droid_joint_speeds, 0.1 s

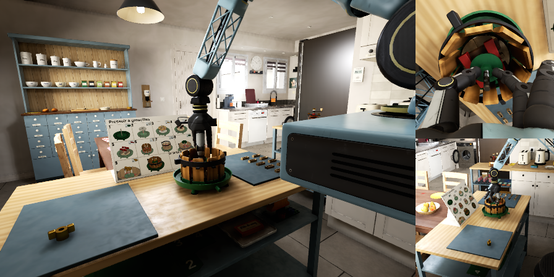R joints 9 42 13 107 -17 32 53, 699 3 125, 0 -1 -100, 78 -62 1, 22, tips 0 -19 175, 30 119 162, 0 26 178, -30 110 169. Torso joints 610. Camera 8 475 360, 79 -58 -19, -59 -81 -2

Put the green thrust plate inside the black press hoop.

[0.00, -0.02, 0.00, 0.02, 0.00, 0.00, 0.00, 0.86, 0.000, 0.000, 0.000, 0.000, 0.000, 0.000, 0.000, 0.011, -0.002, 0.000, 0.000, 0.000, 0.000]
